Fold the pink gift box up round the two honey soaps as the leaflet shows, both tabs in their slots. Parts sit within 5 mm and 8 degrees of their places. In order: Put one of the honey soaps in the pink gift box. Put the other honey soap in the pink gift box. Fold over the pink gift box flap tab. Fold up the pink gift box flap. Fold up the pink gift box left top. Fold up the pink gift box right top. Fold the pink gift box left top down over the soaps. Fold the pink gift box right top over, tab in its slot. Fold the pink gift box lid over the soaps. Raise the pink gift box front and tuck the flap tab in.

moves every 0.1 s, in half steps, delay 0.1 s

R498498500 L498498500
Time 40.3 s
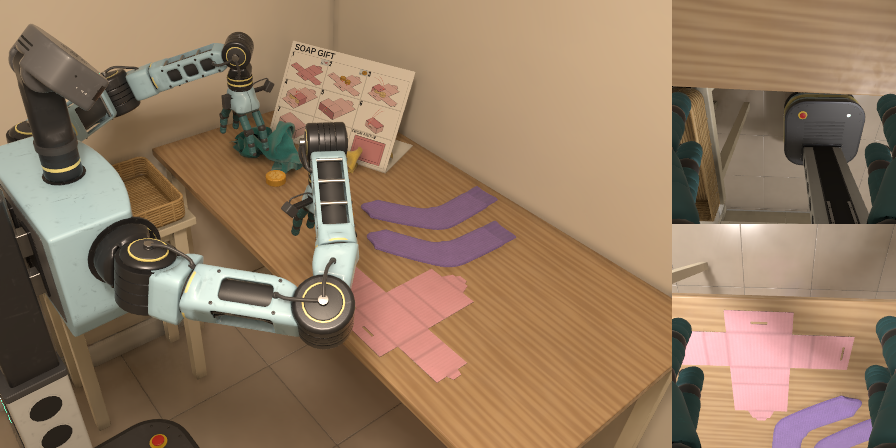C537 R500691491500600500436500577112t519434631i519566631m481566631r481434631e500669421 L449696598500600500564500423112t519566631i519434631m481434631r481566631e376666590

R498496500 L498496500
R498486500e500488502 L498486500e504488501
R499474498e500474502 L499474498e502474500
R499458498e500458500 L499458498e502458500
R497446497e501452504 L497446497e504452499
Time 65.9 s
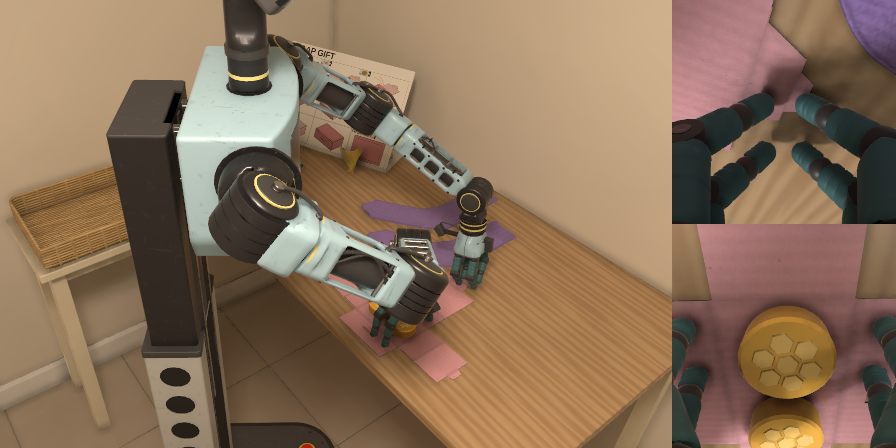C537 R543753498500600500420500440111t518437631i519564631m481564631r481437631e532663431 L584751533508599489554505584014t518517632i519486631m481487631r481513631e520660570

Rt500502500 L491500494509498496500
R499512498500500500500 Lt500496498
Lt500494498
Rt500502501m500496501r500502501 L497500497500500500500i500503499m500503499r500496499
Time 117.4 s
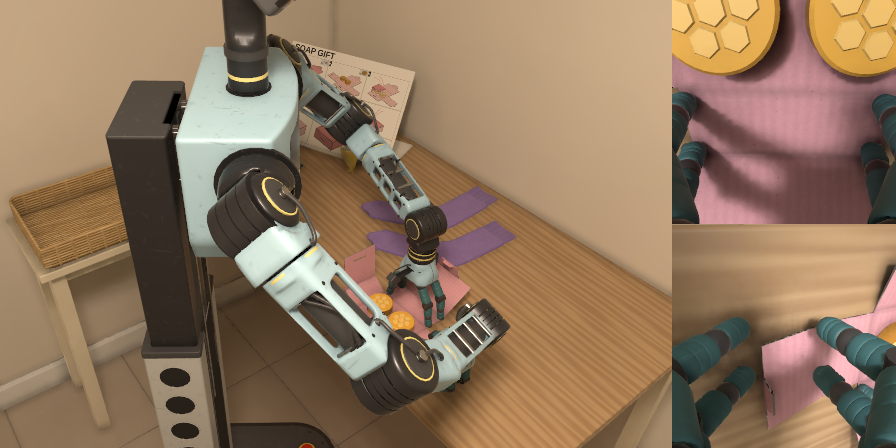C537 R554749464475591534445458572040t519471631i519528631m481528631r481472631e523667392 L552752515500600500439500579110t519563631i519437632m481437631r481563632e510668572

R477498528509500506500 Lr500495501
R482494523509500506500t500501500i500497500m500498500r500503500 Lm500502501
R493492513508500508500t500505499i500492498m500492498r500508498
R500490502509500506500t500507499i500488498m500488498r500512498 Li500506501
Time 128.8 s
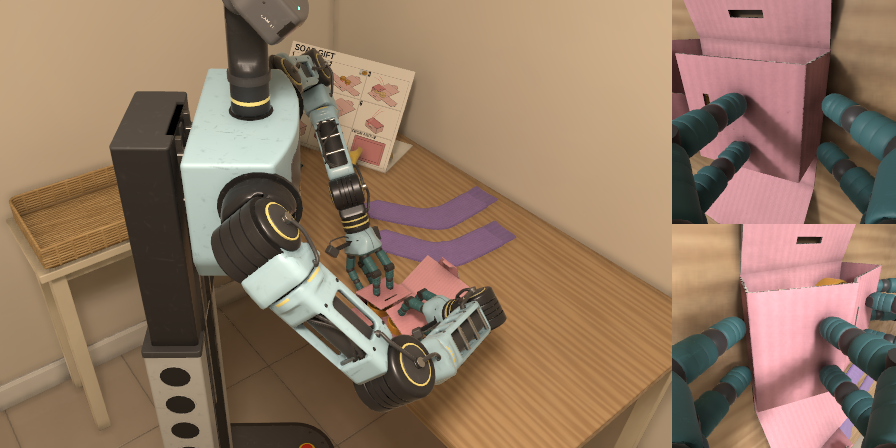C537 R548742490459574554455432558046t519469632i519531631m481533631r481469631e526679402 L528743517527589464446545571046t519531631i519469631m481468631r481531631e491657598

R487494513479500485500 L502500490519500515500
R487496513477500482500i500501500 L501500494514500509500m500501500
R487498513477500482500i500499500
R487498513477500482500i500499500 L500500498
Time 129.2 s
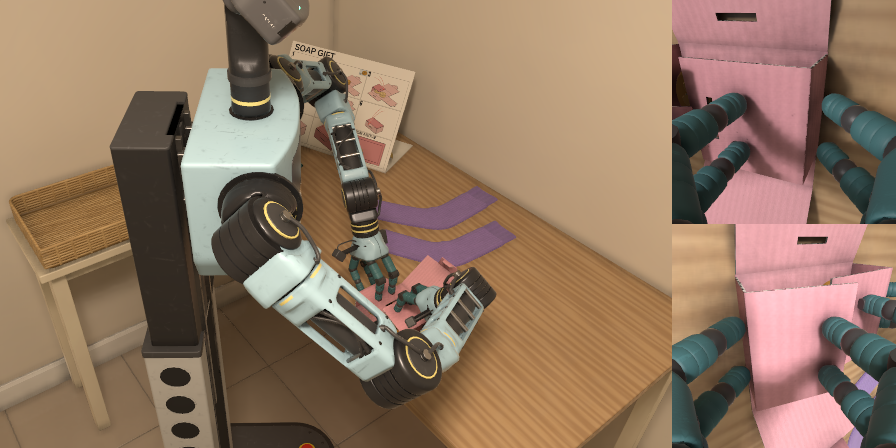C537 R547742492465582546450443565047t519468632i519532631m481532631r481468631e528677403 L529743516520594474443533575046t519531631i519469631m481468631r481531631e496658596

R490498510481500485500 L500500498502500500500
R492500508486500489500
R495500505491500494500t499501499 L501500496
R495500503493500494500r500501500 L501498496502500500500
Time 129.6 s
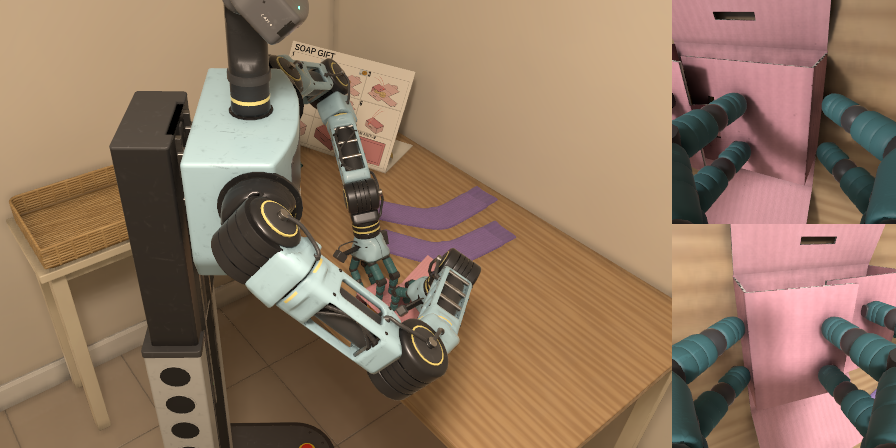C537 R546742494473589536446455571047t519468632i519531631m481532631r481468631e530675406 L529743516519595475443531576046t519531631i519469631m481469631r481531631e497659595

R495500503493500494500 L501498494
R495500503493500494500
R495500503491500494500
R495500503491500494500 L499498498
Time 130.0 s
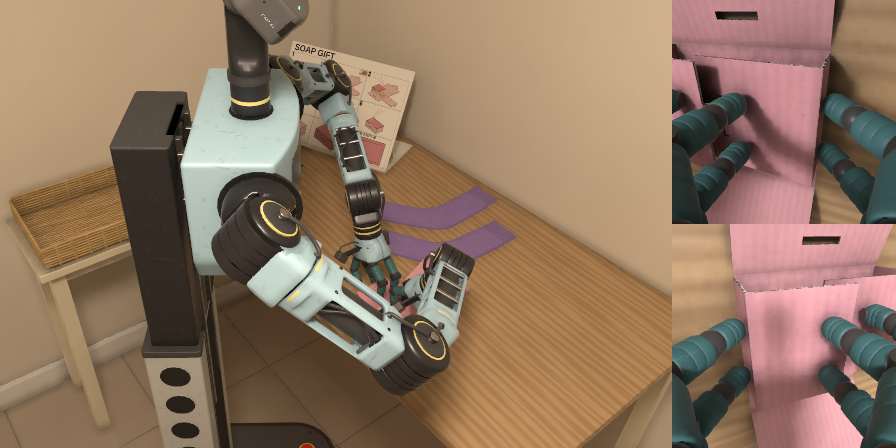C537 R545742494476592532444460573046t518469631i519531631m481532631r481468631e531675407 L529743515519595476443530576046t519531631i519469631m481469631r481531631e498659595

R495502503490500491500
R495502503490500491500
R496502501492500492500
R498500500t501501501 L499500498
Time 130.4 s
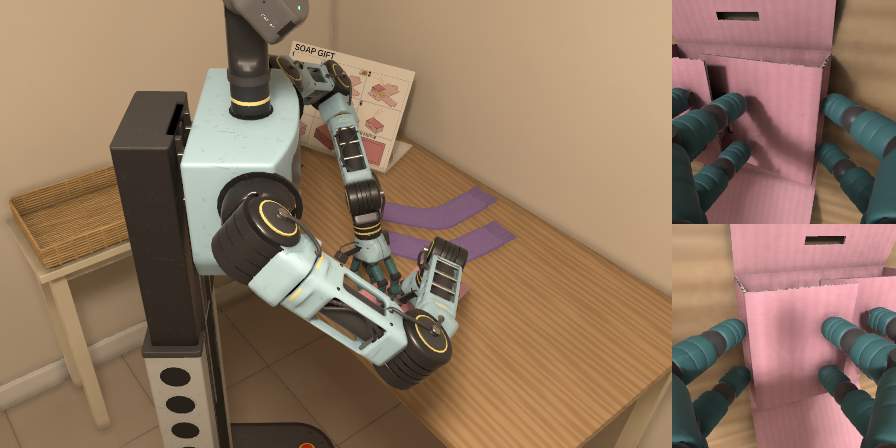C537 R545743495481595526443468575046t518469631i519531631m481532631r481468631e532674410 L530743515519595476443530576047t519531631i519469631m481469631r481531631e498659595

hold
hold
hold
R499498498503500503500
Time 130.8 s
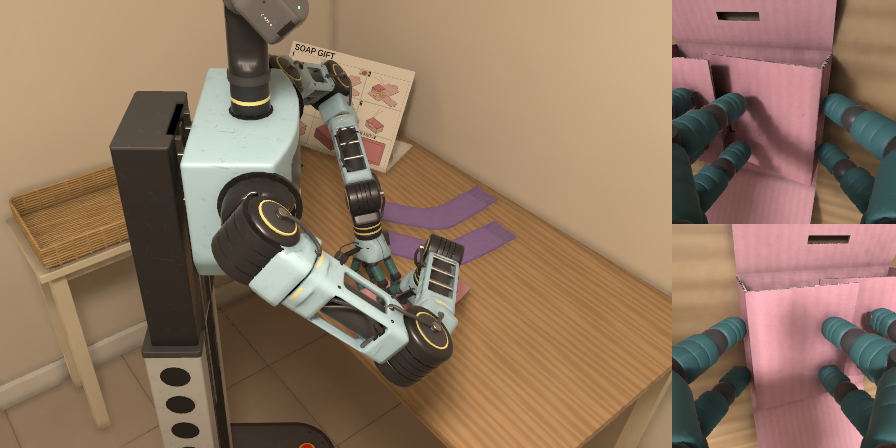C537 R545743495482595524442470576046t519469632i519531631m481532631r481469631e532674410 L530743515519595476443530576046t519531631i519469631m481469631r481531631e498660595

R498498500507500506500t500500499 L499498498501500502500
R496498499507500506500
hold
L499500498
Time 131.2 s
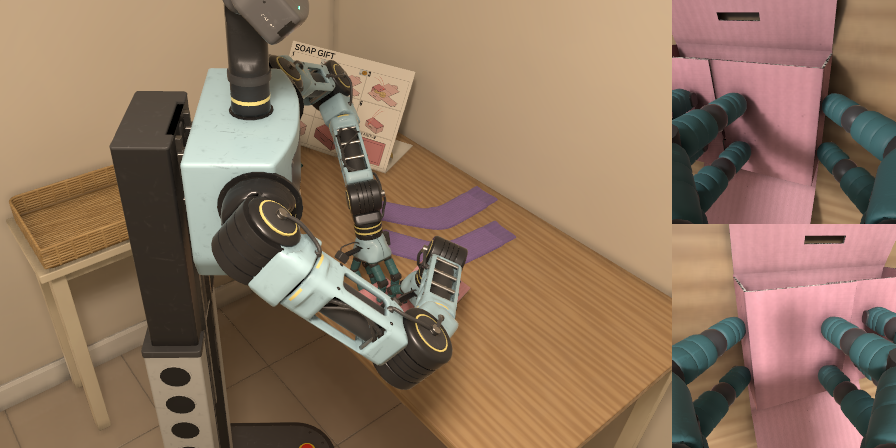C537 R545743495479594527443466575046t519469631i519531631m481532631r481469631e532674409 L530743515518596477443529576047t519532631i519469631m481469631r481532631e499660594

R496498501500500500500t499500500
R498500500497500497500
R498502500493500494500
hold
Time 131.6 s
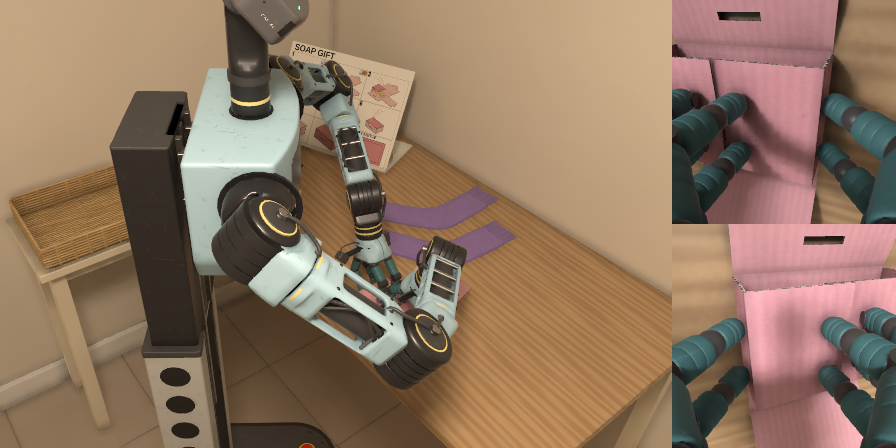C537 R544743495480595526443468575047t518468631i519531631m481532631r481468631e532674410 L530743515518596477443529576047t519532631i519469631m481469631r481532631e499660594

R499500498 L498500500m500499500
Lt500499500
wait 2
R504492493 L495492503
R507484487 L489482512500500498500
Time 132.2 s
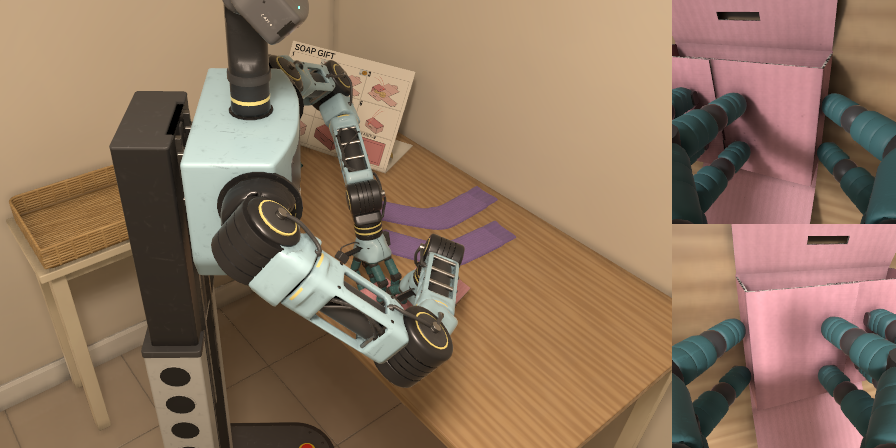C537 R544743495481595524442469576046t518468631i519531631m481532631r481469631e532674410 L530743515518596477443529576047t519531631i519469631m481468631r481532631e499660594

R507466485 L477464528
R504452482499496498500 L471450545t500506500i500494500m500494500r500506500
R488458479498478489500 L496446561500504500500t500518500i500482500m500483500r500517500
R472476471497456479500 L531452571502512500500t500526500i500475500m500475500r500525500
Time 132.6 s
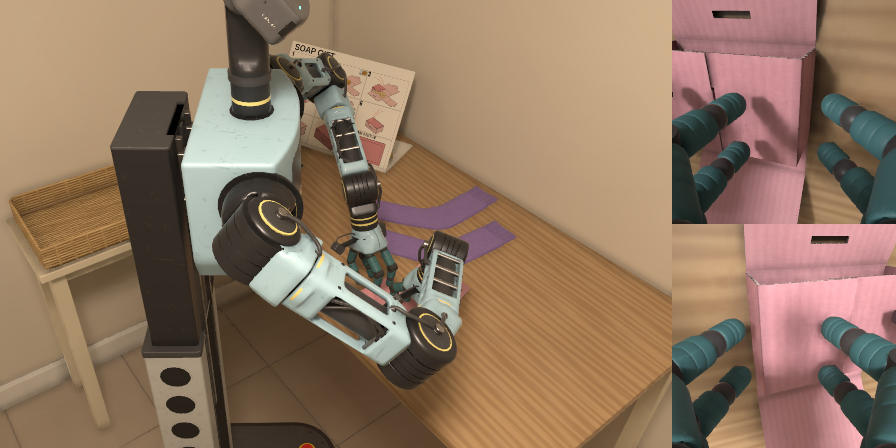C537 R546737493482595524441470575046t518468631i519531631m481532631r481469631e533671407 L526737521518595477443530576051t519534631i519466631m481466631r481534631e491652600

R463492467495436468500 L559458573504534499500
R463498467494426464500 L568464571508558500500
R464498467494422462500 L574468562511576498500
R464498469494420462500 L579474551511582498500
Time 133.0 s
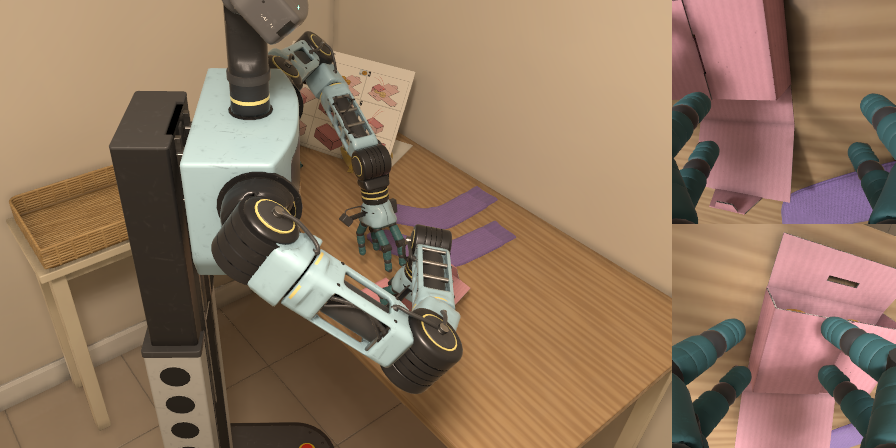C537 R540735487493598517414486548046t518468631i519531631m481532631r481469631e534668403 L535730533513596476462527588097t519557631i519444631m481444631r481556631e488644603

R464498469494420462500 L588482535511584498500
R462498469494420462500e510472484 L594490520511584498500i500499500
R463498467494422462500 L600494511511584498500
R463498467493422461500 L601496509511584498500
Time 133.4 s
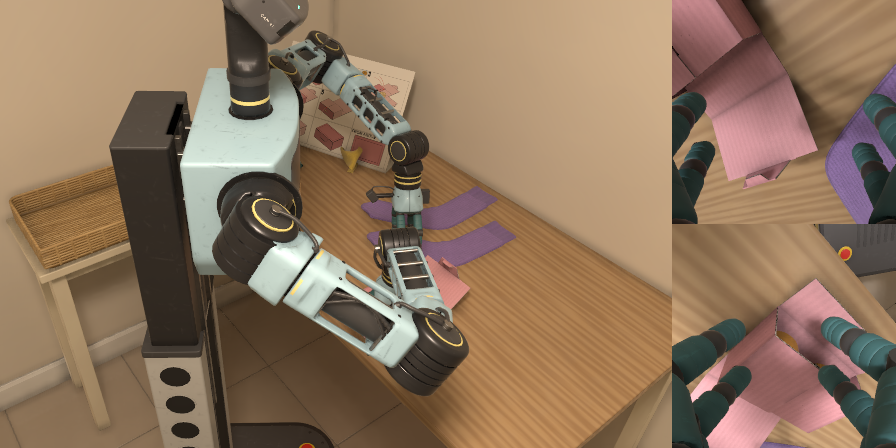C537 R535735482509599514400509503046t518468631i519531631m481532631r481469631e536663399 L551727540502597478509522597098t519557631i519443631m481443631r481557631e498646599

R464502467493422461500 L599498506511584496500e592512447
R466508470494424464500 L597498506513584497500
R476530478495436468500 L597498506513584495500
R488550489497452477500e499504504 L599500506511580496500
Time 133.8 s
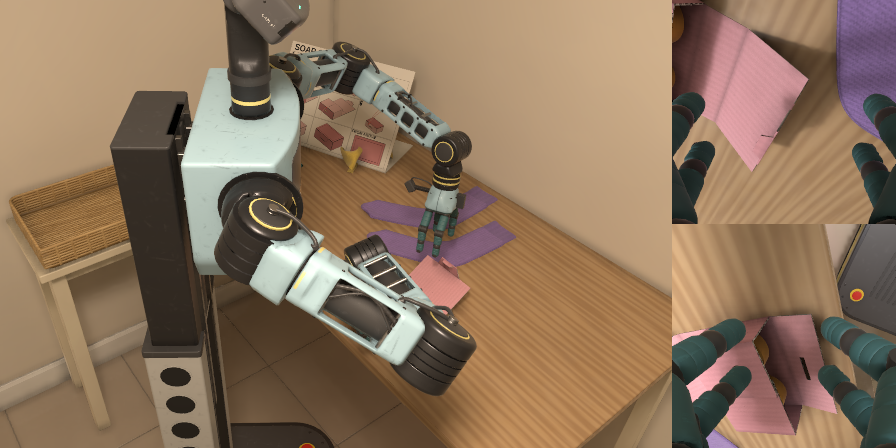C537 R530736477524595519414530458046t518468631i519531631m481532631r481469631e536661396 L568727542493599485555517582099t519557631i519443631m481443631r481557631e514648589

R504562501497472487500 L601512509509558496500
R514558509 L597528508507534497500
R512540509500496498500 L570562506
L540588503
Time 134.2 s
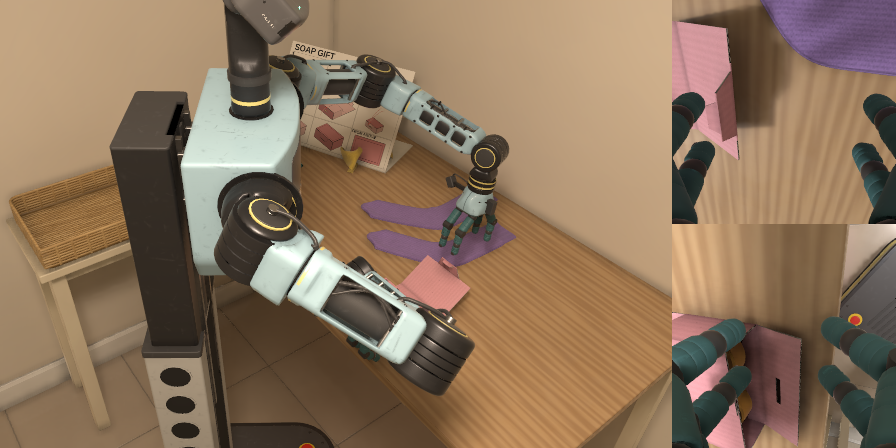C537 R531746477528594521425535443046t518468631i519531631m481532631r481469631e536663399 L585730543489599491579514560099t519558631i519443631m481443631r481557631e526652576

L514600503
L498590500
L483564492497500503500
L473534482491500512500
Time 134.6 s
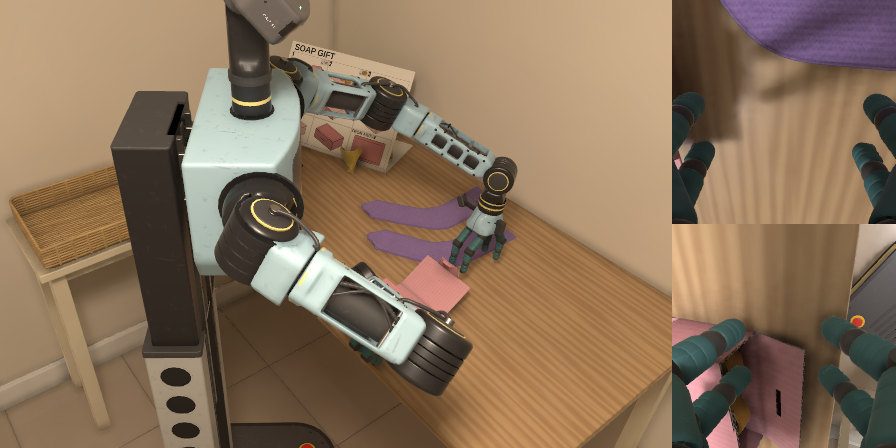C537 R531747478529593522426536444046t518468631i519531631m481532631r481469631e536664399 L588746543489599492579514559099t519558631i519443631m481443631r481557631e528660568

L470508470485500521500
L473490459482500523500t500499500r500499500
L469488450485500519500t500496501i500506501m500506501r500493501e508502481
L462492442491500512500t500493501i500511502m500511502r500488502e503500497
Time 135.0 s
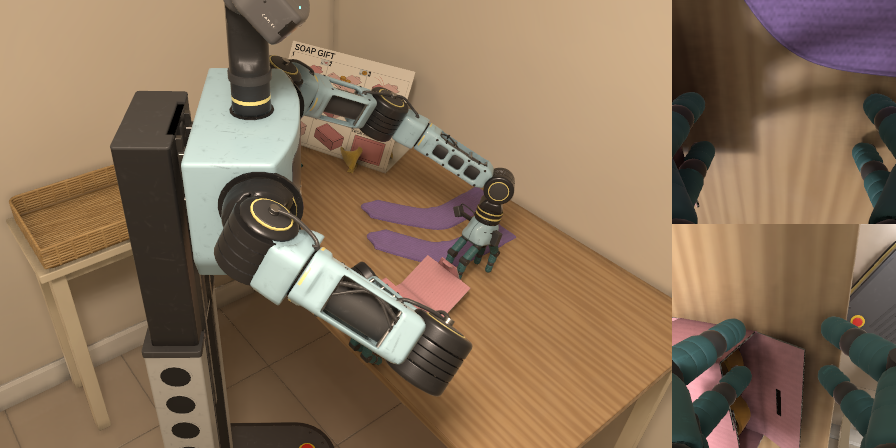C537 R531747478529593522426536444046t518468631i519531631m481532631r481469631e536664399 L584747538478596483577528557098t519557631i519443631m481443631r481557631e529662564

L455496436494500509500t500491501i500514502m500514502r500485502e497500505
L453494436494500509500t500495501i500508501m500508501r500492501
L455492438489500514500t500493500i500509500m500509500r500491500
L460492442485500519500t500496499i500504499m500504499r500496499
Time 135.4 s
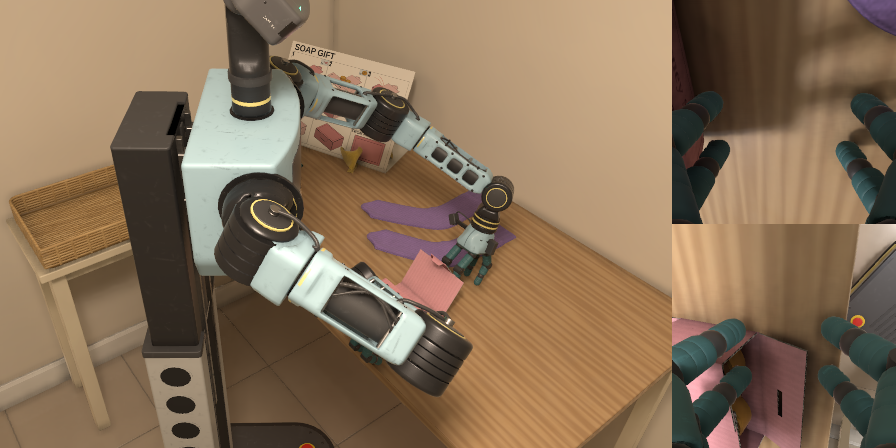C537 R531747478529593522426536444046t518468631i519531631m481532631r481469631e536664399 L577746527472594479575535556078t519549632i519455633m481455633r481544633e528662565

L460490450482500525500t500494499i500507499m500507499r500493499
Rr500499500 L457490457480500526500t500495499m500505499r500495499
L452490460477500530500t500492499i500509498m500509498r500492498
L449492462476500531500t500500499i500497499m500497499r500503499
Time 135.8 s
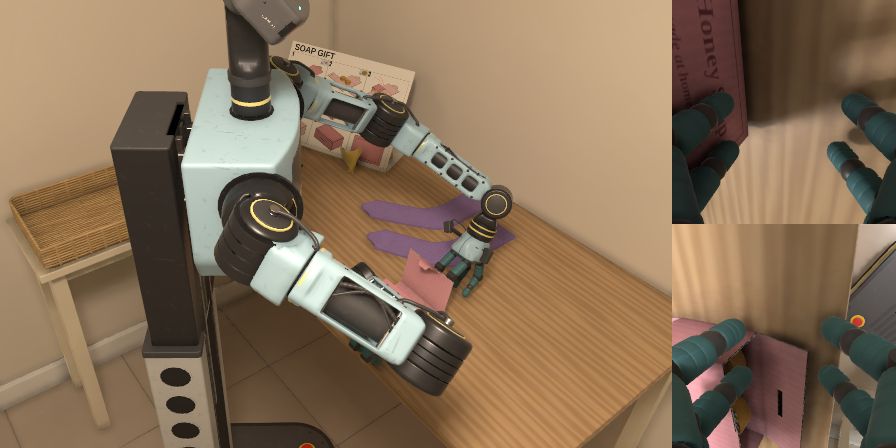C537 R531747478529593522426536444046t518468631i519531631m481532631r481470631e536664399 L571745519461588471570548552065t519543631i519462632m481462632r481538632e528664563

Rt501500500r500498500 L445496461476500531500i500492499m500493499r500506500
L444498458477500530500t500501500i500491499m500492499r500505500
Rr500497500 L445496461485500521500i500492499m500494499
L449490464m500498500
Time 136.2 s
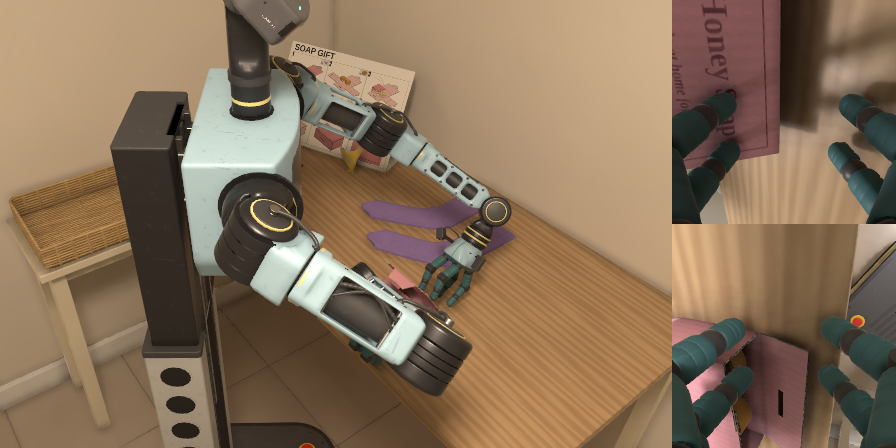C537 R531747478529593522426536444046t519468631i519531631m481532631r481470631e536664399 L562744513446574460560567544065t519542631i519461631m481460631r481540631e527668559

L452486468500500502500i500496500m500501500e488496534
Rr500496500 L456484469503500495500
L459482472506500491500i500499500
L461484473509500488500i500501501m500501501
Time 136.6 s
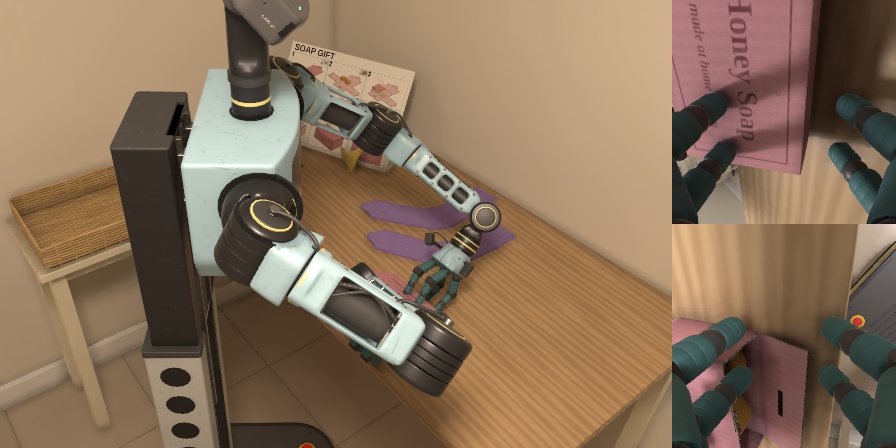C537 R531747478529593522426536444046t519468631i519531631m481532631r481470631e536664399 L553742506444572458558569543068t519540631i519456630m481459631r481540631e524668565

L467486476510498484500i500503501m500501501
R495500497498500501500t500494500i500506500m500506500r500490500 L472488481512500484500
R478500487495500505500t500483500i500518499m500517499r500476499 L482492488509500488500i500503500
R459500474491500510500i500517500m500516500r500474499
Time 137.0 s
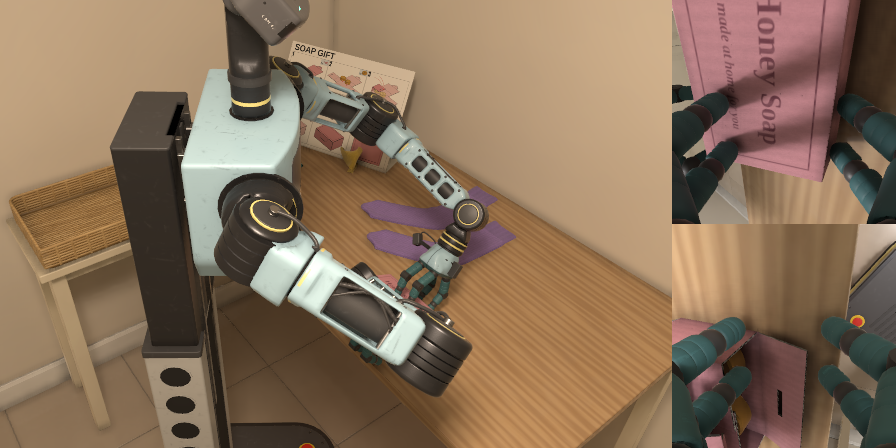C537 R531747477528594521426535443051t519466631i519533631m481534632r481466631e536664399 L548740502451579463563561547067t519541631i519458631m481459631r481541631e523666570

R443498462491500514500r500476498 Lt500499500
R437500461488500516500i500505500m500505500r500488498e496498489 Lr500498500
R433502470488500518500t500487500i500514500m500513500r500491500e498502500 Lt500498500r500499500
R432504482486500517500t500485501i500519500m500519500r500491501e499510514 Lm500502500
